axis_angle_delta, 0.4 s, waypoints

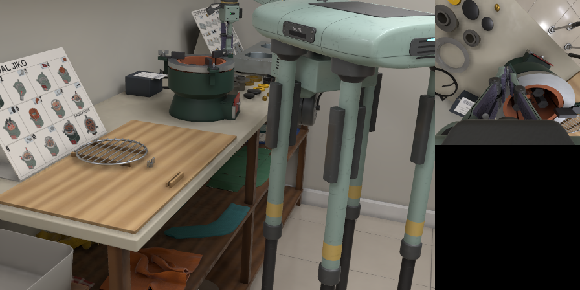R 777 -75 230, 0 0 -100, -98 20 0, 6. Base. Camera -1031 949 606, 82 -45 -35, -47 -88 3

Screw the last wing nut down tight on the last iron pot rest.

position: 0.0 0.0 0.3; rotation: -0.16 0.06 -0.98 0.4; gripper: 1.5
